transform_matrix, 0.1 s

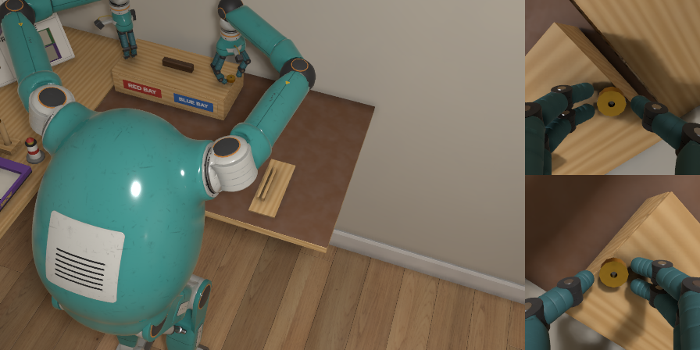R 574 -46 109, -1 -1 -100, -69 72 0, 35, tips 0 -27 146, 12 26 147, -12 25 147. L 568 304 108, 0 0 -100, 70 71 0, 34, tips 0 26 145, 12 -26 146, -12 -25 146. Base. Camera -805 -577 1349, 63 19 -75, 33 -94 4
right matrix: -0.719 -0.694 -0.006 0.574 -0.694 0.720 -0.006 -0.046 0.008 -0.001 -1.000 0.109; gripper: 0.035; thumb: 0.000 -0.027 0.146; index: 0.012 0.026 0.147; middle: -0.012 0.025 0.147
left matrix: -0.713 0.701 0.001 0.568 0.701 0.713 0.000 0.304 0.000 0.000 -1.000 0.108; gripper: 0.034; thumb: 0.000 0.026 0.145; index: 0.012 -0.026 0.146; middle: -0.012 -0.025 0.146
base: 0.000 0.000 0.000

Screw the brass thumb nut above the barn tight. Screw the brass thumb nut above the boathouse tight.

right matrix: -0.318 -0.948 -0.002 0.573 -0.948 0.318 -0.008 -0.044 0.008 -0.001 -1.000 0.109
left matrix: -0.961 0.276 0.000 0.568 0.276 0.961 0.000 0.304 0.000 0.000 -1.000 0.108; gripper: 0.035; index: 0.012 -0.027 0.146; middle: -0.012 -0.025 0.147
